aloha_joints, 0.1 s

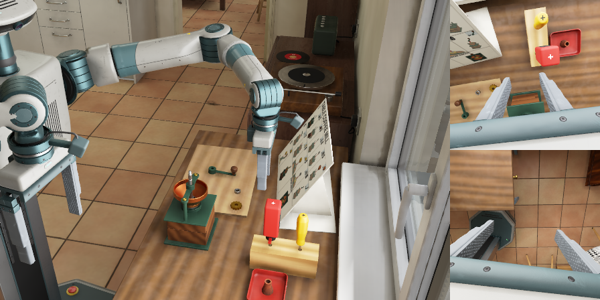R joints -16 129 34 116 -51 85 -138, 448 -358 460, 0 0 -100, 0 -100 0, 128. L joints 101 34 -100 87 -82 86 61, 679 210 260, 2 0 -100, 16 -99 0, 60. Torso joints 711. Base. Camera 987 -892 1080, -30 79 -54, 93 36 1
[1.767, 0.600, -1.743, 1.524, -1.429, 1.505, 1.070, 0.46, -0.280, 2.246, 0.602, 2.025, -0.891, 1.481, -2.416, 1.00, 0.711, 0.000, 0.000, 0.000]

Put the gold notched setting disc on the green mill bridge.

[1.766, 0.765, -1.755, 1.705, -1.451, 1.498, 1.086, 0.38, -0.281, 2.247, 0.602, 2.025, -0.891, 1.481, -2.416, 1.00, 0.711, 0.000, 0.000, 0.000]
